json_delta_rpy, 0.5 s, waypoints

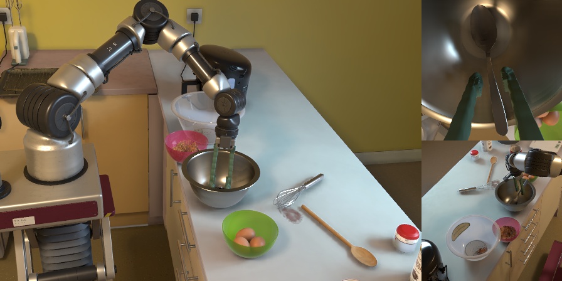R 15 -471 88, -16 10 -98, -36 -93 -3, 30. Camera -1119 -56 940, 82 -27 -50, -28 -96 6

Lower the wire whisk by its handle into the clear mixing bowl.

{"arm": {"position": {"x": 1.4, "y": -7.1, "z": 61.2}, "rotation": {"roll": -0.3, "pitch": -0.9, "yaw": -1.0}}}
